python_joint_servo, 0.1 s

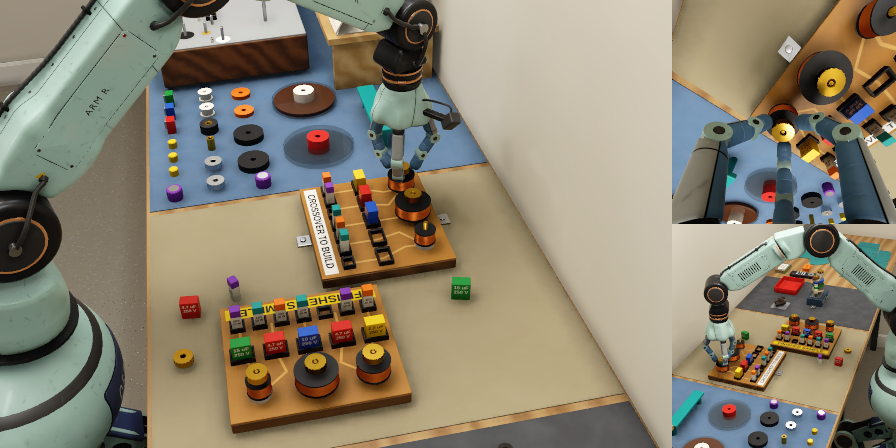R joints -20 31 82 -4 57 -166, 516 190 68, -1 0 -100, -99 -13 1, 31, tips 0 -24 146, 20 12 146, -20 12 147. Torso joints 162. Base. Camera 224 -832 809, 14 77 -63, 98 -21 -5
arm.servo_j([-0.345, 0.548, 1.426, -0.075, 0.992, -2.890])
arm.gripper.move(0.031)
arm.move_thumb(0.000, -0.024, 0.146)
arm.move_index(0.020, 0.012, 0.146)
arm.move_middle(-0.020, 0.012, 0.147)
torso.move(0.162)
base.move(0.000, 0.000, 0.000)

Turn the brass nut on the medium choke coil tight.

arm.servo_j([-0.346, 0.549, 1.425, -0.077, 0.993, -2.888])
arm.gripper.move(0.029)
arm.move_thumb(0.000, -0.022, 0.146)
arm.move_index(0.018, 0.011, 0.146)
arm.move_middle(-0.019, 0.011, 0.147)
